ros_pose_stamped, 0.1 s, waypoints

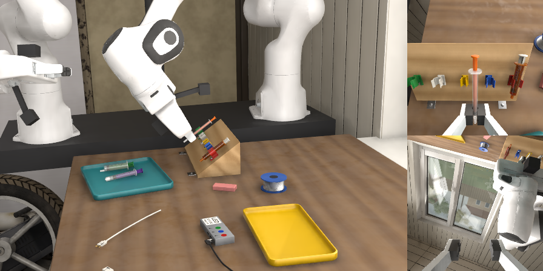R 517 -285 998, 25 97 0, -94 24 -26, 40. L 436 -14 816, 3 57 -82, 100 -6 0, 5. Camera 1642 -246 1162, -94 21 -27, 22 97 -3
right_pose: {position: {x: 0.5171, y: -0.2855, z: 0.9982}, orientation: {x: -0.501, y: 0.499, z: 0.356, w: 0.610}}
right_gripper: {position: 0.0401}
left_pose: {position: {x: 0.4359, y: -0.0135, z: 0.8156}, orientation: {x: -0.694, y: -0.654, z: -0.218, w: 0.207}}
left_gripper: {position: 0.0052}

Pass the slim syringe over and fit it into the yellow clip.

right_pose: {position: {x: 0.5175, y: -0.2847, z: 0.9983}, orientation: {x: -0.503, y: 0.501, z: 0.355, w: 0.608}}
left_pose: {position: {x: 0.4292, y: -0.0090, z: 0.8112}, orientation: {x: -0.694, y: -0.654, z: -0.218, w: 0.207}}
left_gripper: {position: 0.0002}
